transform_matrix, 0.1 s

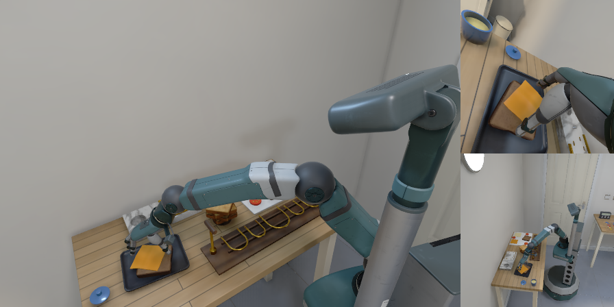R 333 622 53, 8 -3 -100, 32 95 0, 96, tips 15 -12 123, 21 101 126, 4 106 125. Camera -306 504 731, 84 -20 -50, -26 -96 -4
matrix: -0.945 0.317 0.076 0.333 0.316 0.948 -0.026 0.622 -0.081 0.000 -0.997 0.053; gripper: 0.096; thumb: 0.015 -0.012 0.123; index: 0.021 0.101 0.126; middle: 0.004 0.106 0.125

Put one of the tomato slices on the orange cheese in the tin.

matrix: -0.945 0.317 0.076 0.333 0.316 0.948 -0.026 0.622 -0.080 -0.001 -0.997 0.056; index: 0.022 0.105 0.124
